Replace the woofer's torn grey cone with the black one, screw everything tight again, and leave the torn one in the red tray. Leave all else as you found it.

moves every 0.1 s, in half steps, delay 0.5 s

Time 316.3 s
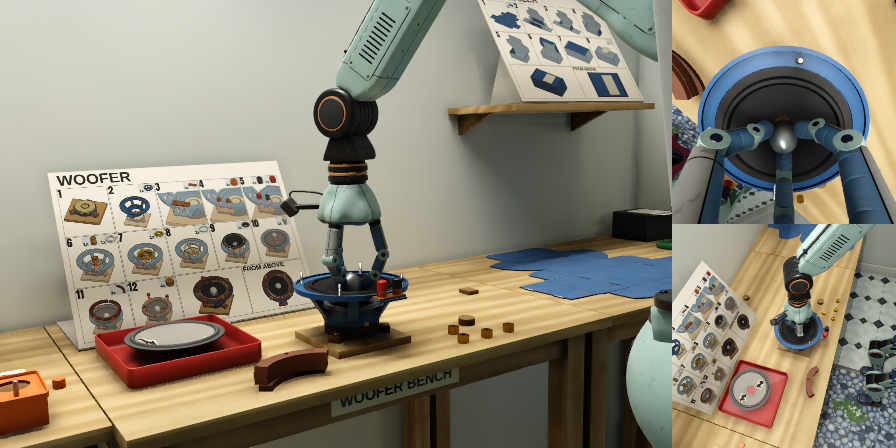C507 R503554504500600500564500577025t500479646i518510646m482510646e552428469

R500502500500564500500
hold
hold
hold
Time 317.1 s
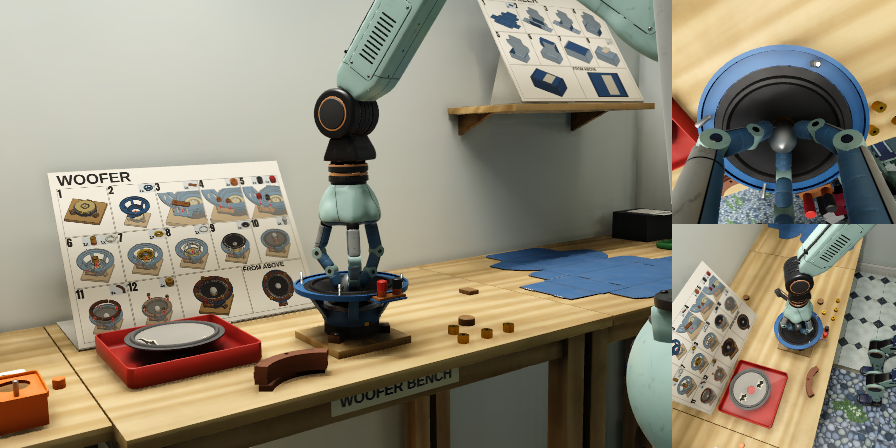C507 R503555504500600500591500459025t500479646i517510646m482510646e552428469

Rt500496500
hold
Ri503502500m498501500
Rt500499500m498501500
R500500500500476500500
R500500500500436500500m499501500
R500500500500408500500
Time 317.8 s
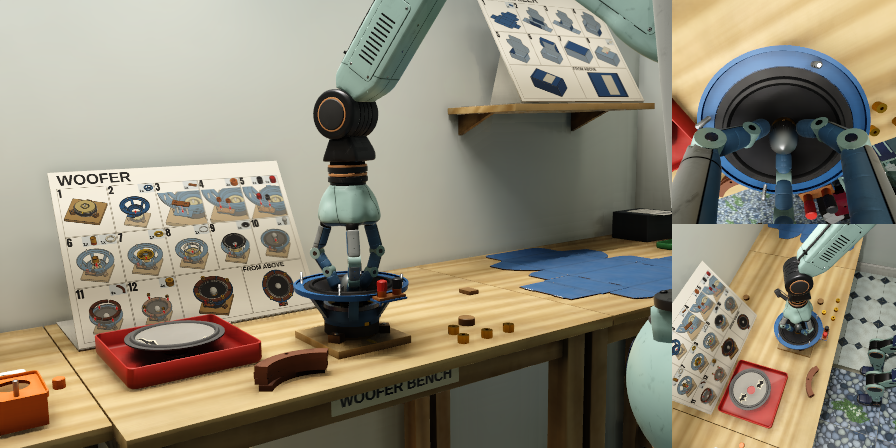C507 R503555504500600500591500459034t500474646i521512646m478512646e552428469

R500500500500398500500
R500500500500396500500
R500500500500396500500
R500500500500398500500
R500500500500398500500
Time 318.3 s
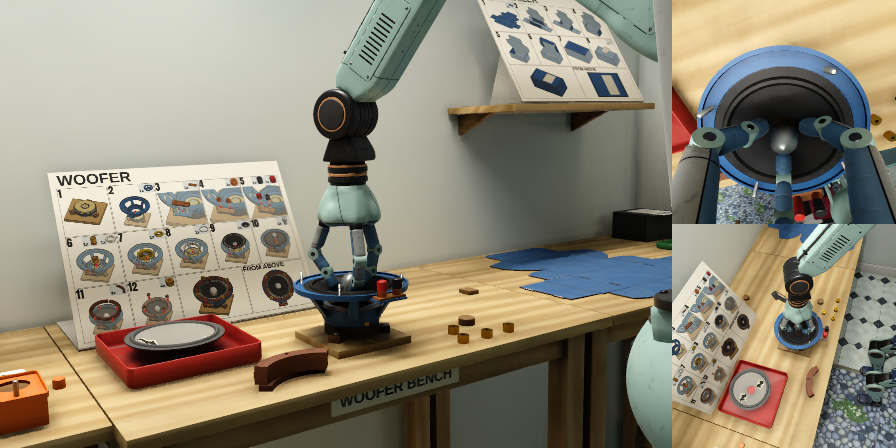C507 R503555504500600500598500481038t500473646i523513646m476513646e552428469

R500500500499396498500
R500500500499396498500
R500500500500396500500
R500500500500398500500
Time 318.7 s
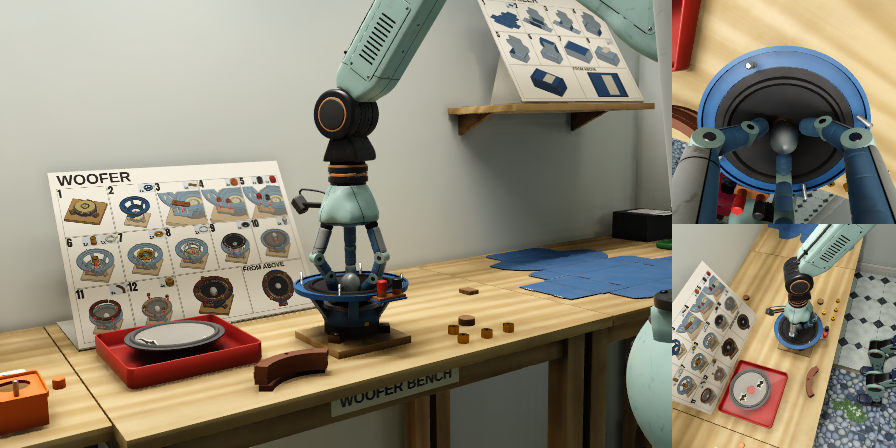C507 R502555504500600500583500556038t500473646i524513646m476514646e552428469

R500500500500398500500
R500500500500396500500
R500500500500398500500
R500500500500398500500
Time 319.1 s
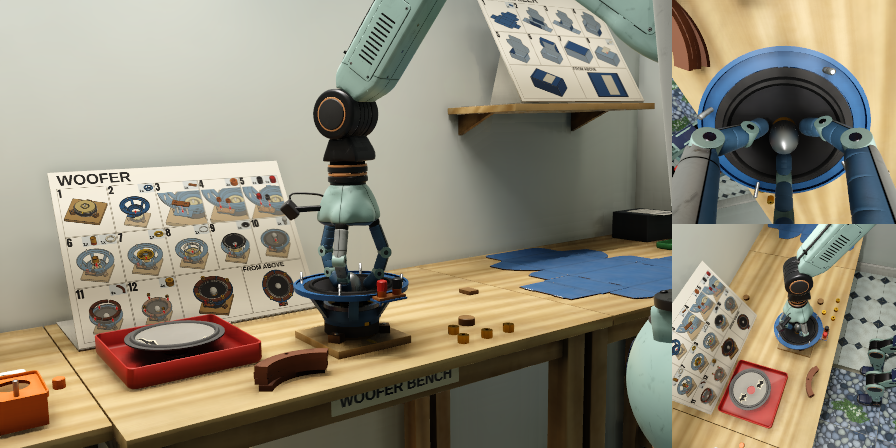C507 R502555504500600500519500598038t500473646i524513646m476514646e552428469

R500500500500398500500
R500500500502396499500
R500500500502396499500
R500500500499398498500
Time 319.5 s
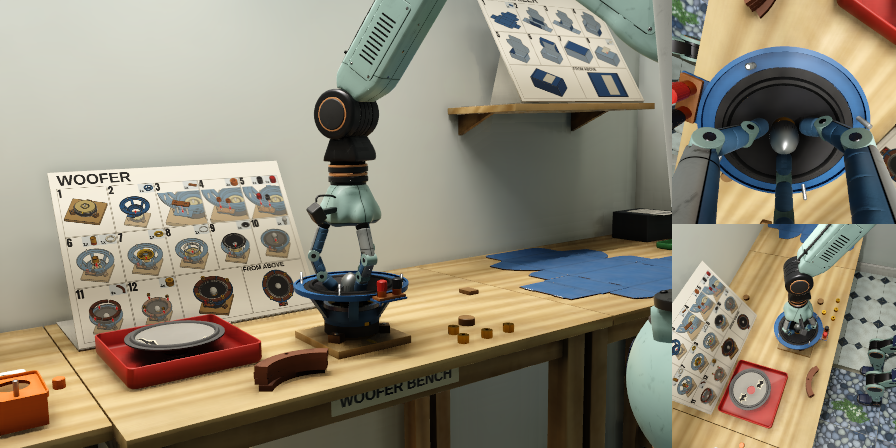C507 R503555504500600500443500583038t500473646i524513646m476514646e552428469

R500500500499398498500
R500500500500396500500
R500500500500398500500
R500500500500398500500
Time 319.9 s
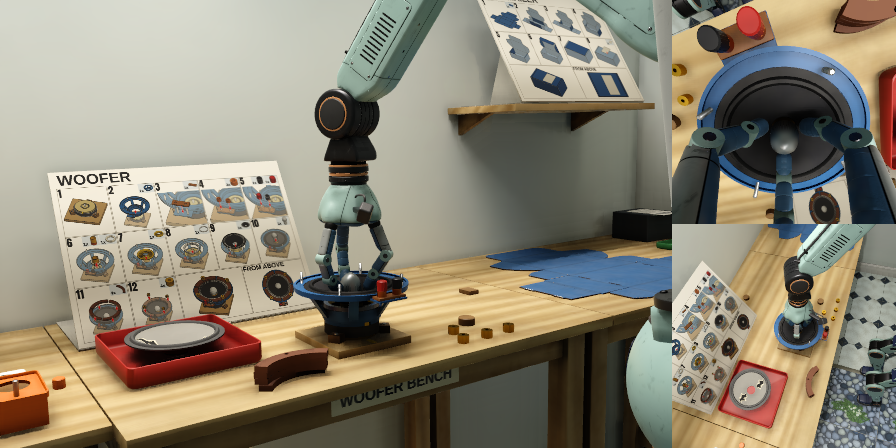C507 R503555504500600500402500519038t500473646i524513646m476514646e552428469

R500500500500396500500
R500500500502396499500
R500500500502396499500
R499500498500396500500
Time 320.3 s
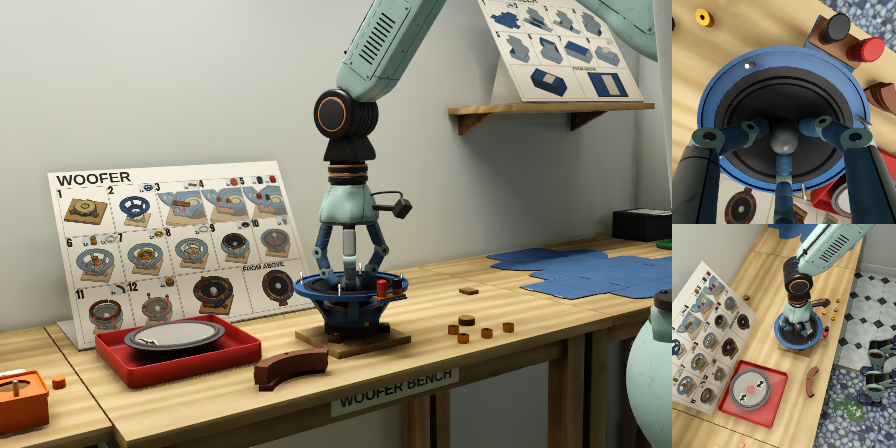C507 R503555504500600500417500444038t500473646i524513646m476514646e552428469

R500500500500398500500
R500500500500396500500
R500500500500420500500
R500500500500464500500
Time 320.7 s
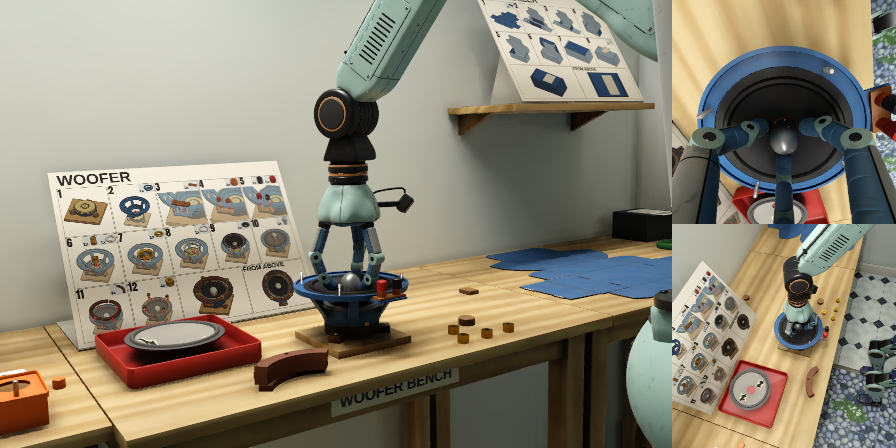C507 R503555504500600500481500402038t500473646i524513646m476514646e552428469

hold
R500500500500500500500
hold
Rt500504500i496498500m504498500
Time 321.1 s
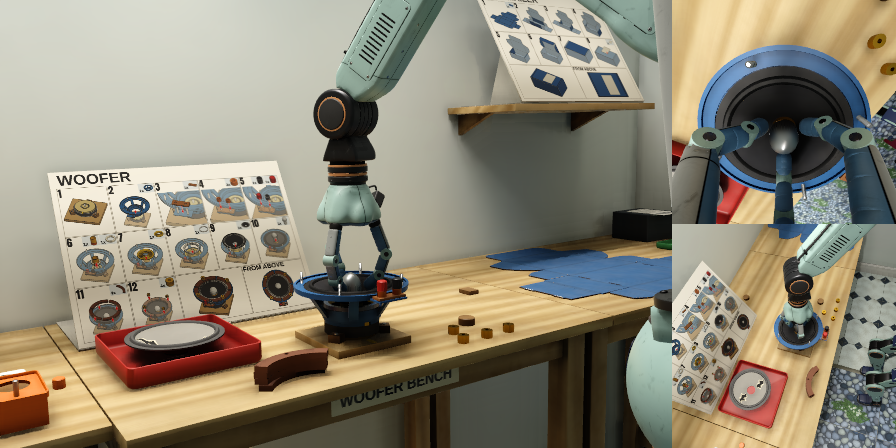C507 R502555504500600500557500418038t500473646i524513646m476514646e552428469

hold
Rt500504500m504498500
Rt500504500i496498500m504498500
Rt500504500m504498500
Rt500499500i499499500m504498500
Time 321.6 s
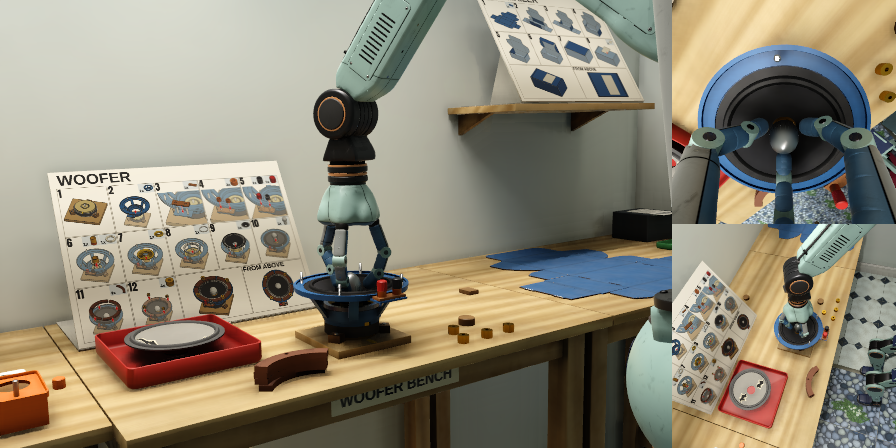C507 R502555504500600500569500428038t500473646i524513646m476514646e552428469

R502500499500522500500t500502499i498499499m502498499
R502500499500564500500t500507497i492496496m507496496
R500502500500594500500t500510496i490495495m509494495
R500500500500602500500
R500500500500604500500t500510496i489494495m510493495
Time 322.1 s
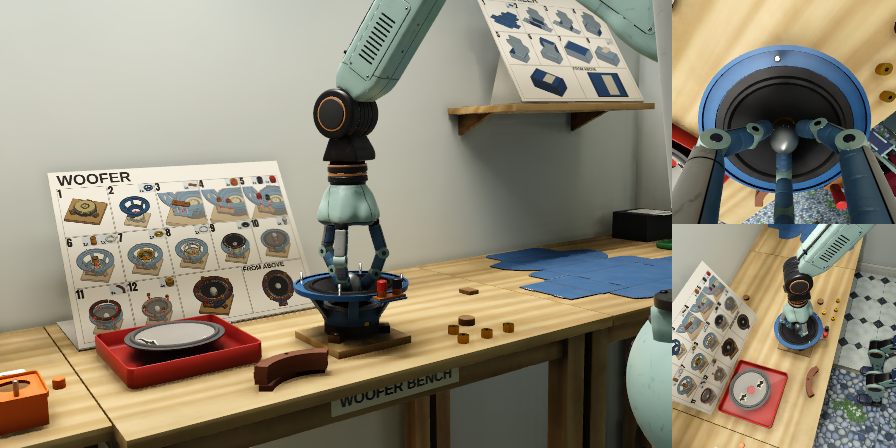C507 R502555504500600500569500428028t500478647i519511647m481511647e552428469

R500500500500604500500t500511496i488494495m511492494
R500500500500604500500m512491494
R500500500500604500500
R500500500500602500500
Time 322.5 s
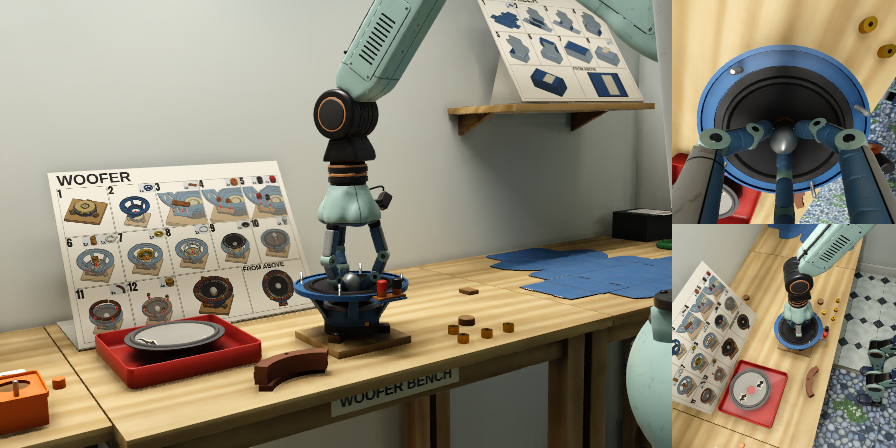C507 R503555504500600500525500403026t500478646i519510646m483511646e552428469

R500500500500604500500i487493494
R500500500501604502500
R500500500501602502500
R500500500498602501500
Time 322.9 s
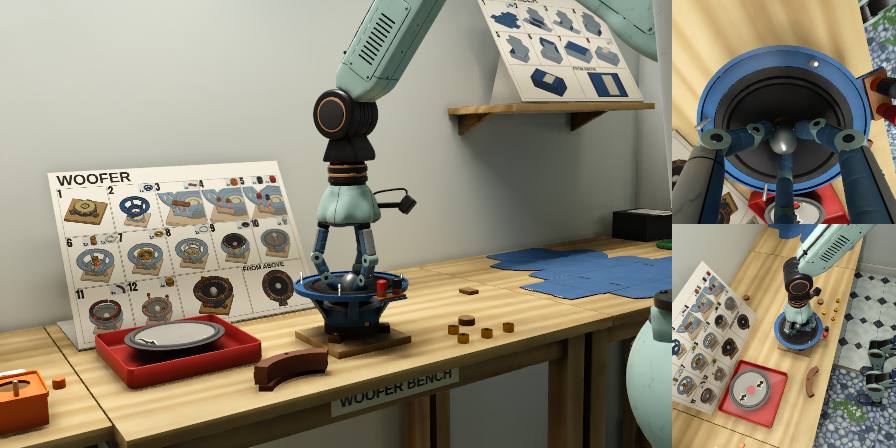C507 R502555504500600500449500414026t500479646i518511646m483511646e552428469

R500500500498604501500
R500500500500604500500
R502500499500604500500
R502500499500604500500
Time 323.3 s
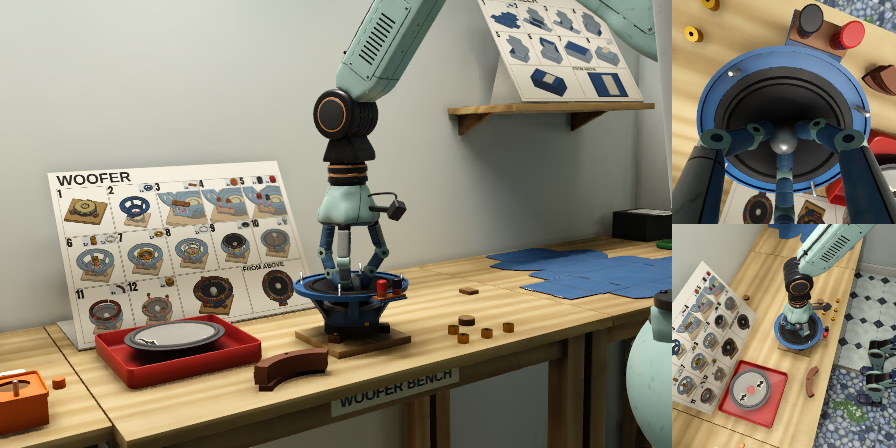C507 R502555504500600500403500476026t500479646i518511646m483511646e552428469

R500500500500602500500
R500500500501604502500
R502500499501604502500
R502500499500604500500
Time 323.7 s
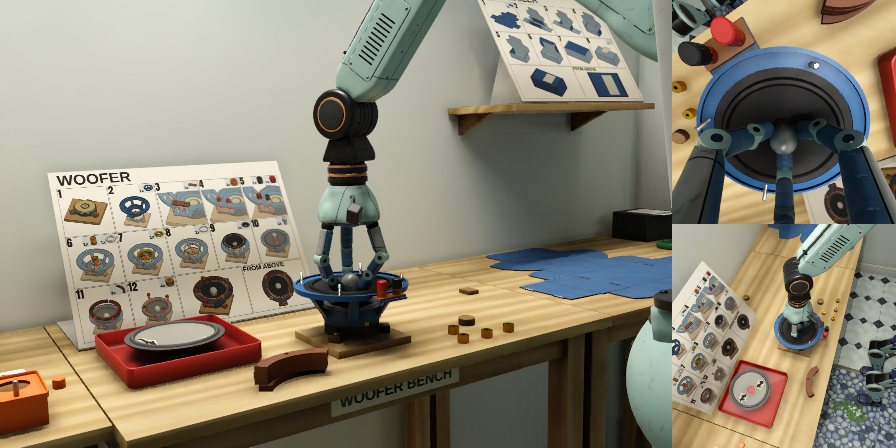C507 R502555504500600500415500552026t500479646i518511646m482511646e551428469

R500500500498602501500
R500500500500602500500m511490493
R502500499500604500500
R502500499500604500500
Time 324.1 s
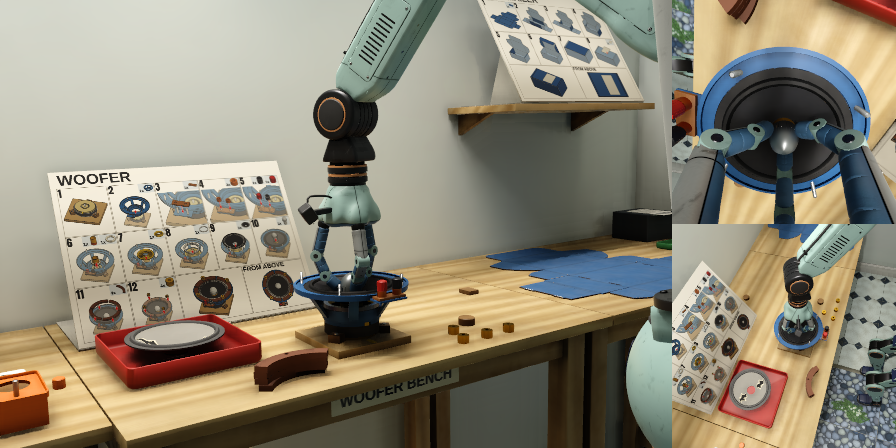C507 R502555504500600500477500597026t500479646i518511646m482511646e551428469

R502500499500602500500
R500500500501604502500
R500500500501604502500
R500500500500604500500
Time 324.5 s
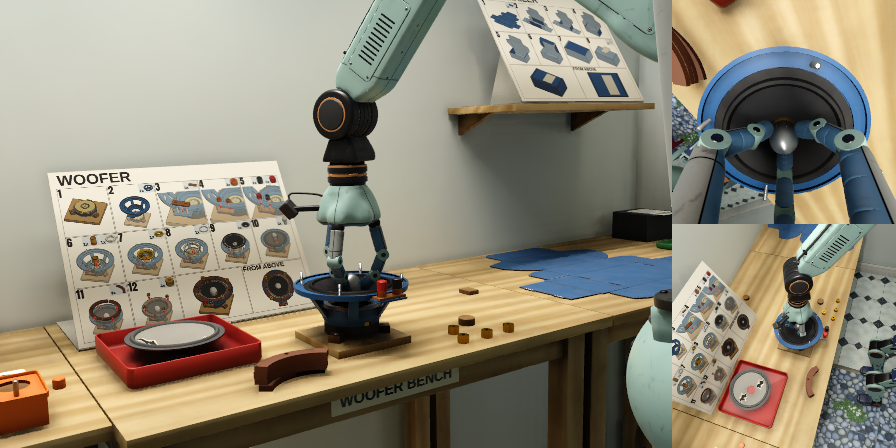C507 R502555504500600500552500585026t500479646i518511646m483511646e551428469

R500500500500604500500
R500500500500580500500
R500500500500538500500
Rt500509496i490494495m509491495
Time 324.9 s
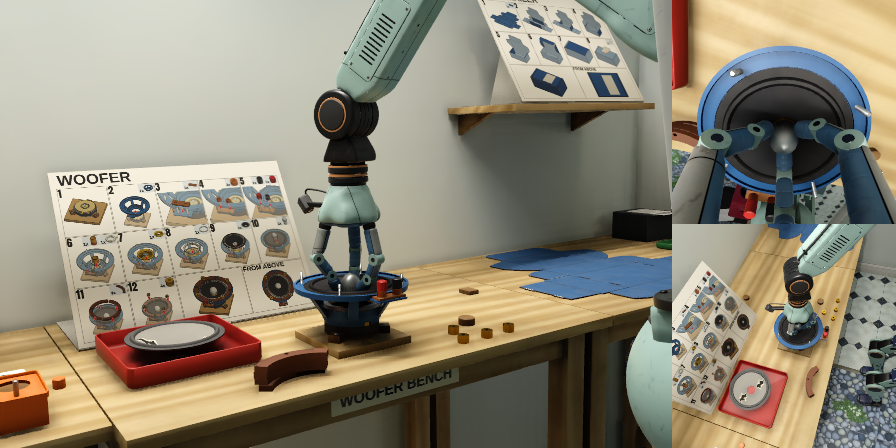C507 R502555504500600500597500523026t500479646i518511646m482511646e552428469

Rt500507497i492495497m507493496
hold
Rt500504498i496498498m504496498
Rt500501500i499500500m501500500
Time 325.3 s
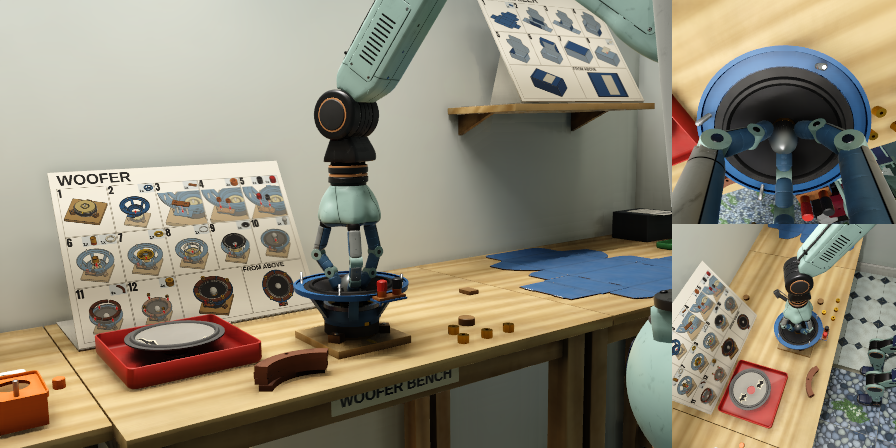C507 R503555504500600500592500460026t500479646i518511646m482510646e552428469

Rt500498500i502501500m498501500
Rt500496500i503502500m497502500
Rt500496500i504502500m496502500
hold
Rt500498500
hold
R500500500500476500500
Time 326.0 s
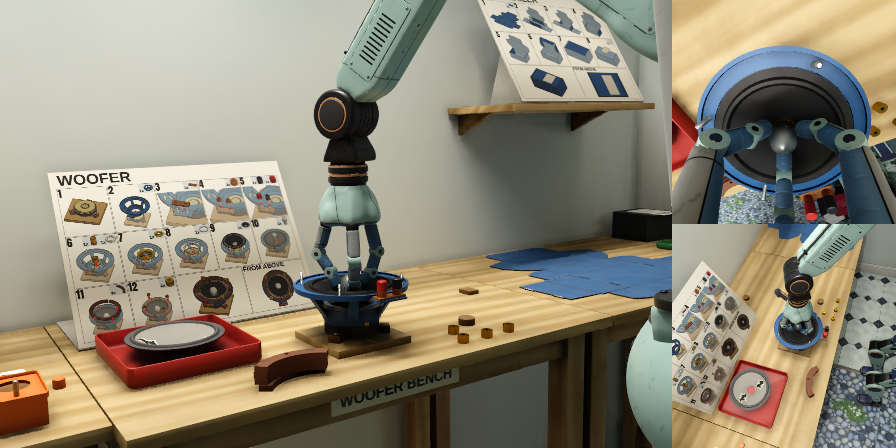C507 R503555504500600500591500459030t500477647i519512646m481511646e552428469

R500500500500434500500i501500500m499500500
R500500500500406500500
R502500499500398500500
R502500499500398500500
R500500500500398500500
